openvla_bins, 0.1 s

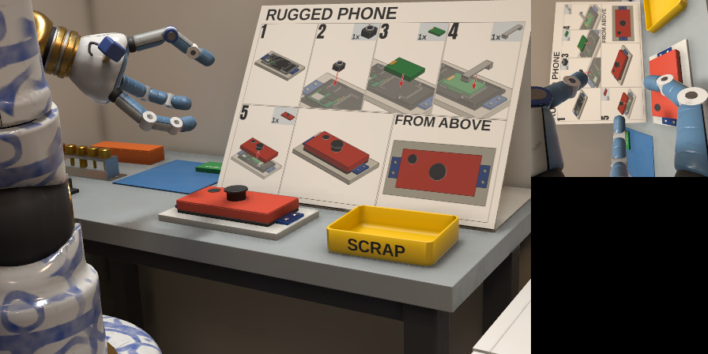R -98 -103 1015, 91 29 30, -38 87 32, 76, tips 0 -52 147, 37 21 147, -37 21 147. Camera 329, -6 -96 -26

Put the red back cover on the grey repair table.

130 129 127 158 130 144 102 128 130 128 127 127 128 129 127 128
